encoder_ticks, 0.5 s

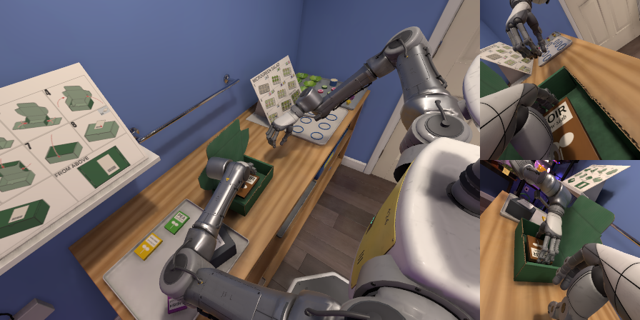R joints 88 90 -129 108 9 24 62, 551 -356 122, 10 18 -98, 50 84 21, 27, tips 15 29 134, 25 72 136, 7 73 135, -11 72 131. L joints 58 21 -64 94 68 -55 -12, 582 -138 34, 0 -7 -100, -7 100 -7, 104, tips 7 22 127, 25 -120 130, 7 -120 132, -11 -119 128. Torso joints 661. Base. Camera 202 338 762, 46 -55 -69, -80 -60 -5
3052,3069,579,3276,2155,2319,2751,27,15,29,134,25,72,136,7,73,135,-11,72,131,2705,2283,1325,3113,2827,1423,1917,104,7,22,127,25,-120,130,7,-120,132,-11,-119,128,661,0,0,2048

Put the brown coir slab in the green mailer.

3052,3068,579,3275,2156,2319,2751,27,15,29,133,26,72,136,7,73,135,-11,73,131,2688,2274,1314,3090,2817,1442,1896,104,4,9,131,25,-110,133,7,-113,133,-10,-117,129,661,0,0,2048
